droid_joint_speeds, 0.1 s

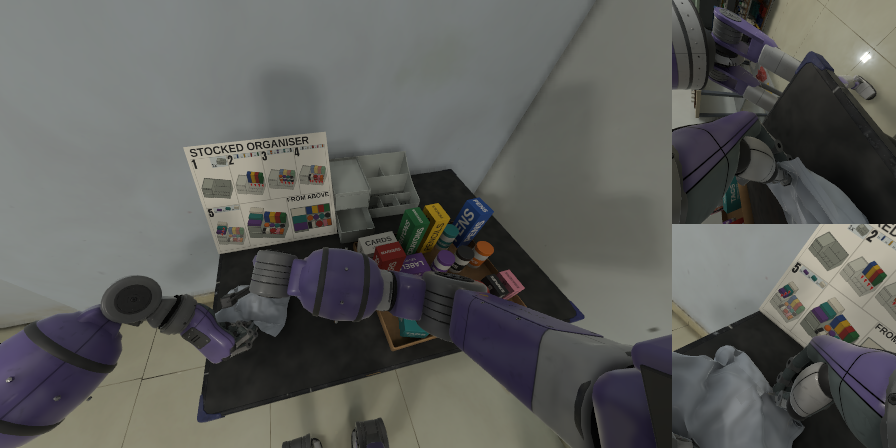R joints 62 10 -72 98 11 -79 62, 434 105 784, -7 6 -100, 97 24 -6, 0, tips 17 45 121, 23 54 124, 7 53 124, -10 43 56. L joints 31 52 -30 115 86 -78 -142, 332 150 796, 40 -49 -77, 90 36 24, 0, tips 10 -43 125, 24 -47 125, 6 -53 127, -10 -43 56. Torso joints 440. Base. Head -11 50. Camera 158 -14 1319, 63 -12 -77, -18 -98 0

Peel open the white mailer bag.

[0.05, 0.00, 0.05, 0.03, 0.06, -0.06, -0.04, 1.00, 0.000, 0.000, 0.000, 0.000, 0.000, 0.000, 0.000, 0.000, 0.000, 0.000, 0.000, 0.000, 0.00, 0.00, 0.00, 0.00, 0.00, 0.00, 0.00, 1.00, 0.000, 0.000, 0.000, 0.002, -0.010, 0.007, 0.000, 0.000, 0.000, 0.000, 0.000, 0.000, 0.000, 0.000, 0.000, 0.00, 0.00, 0.00]
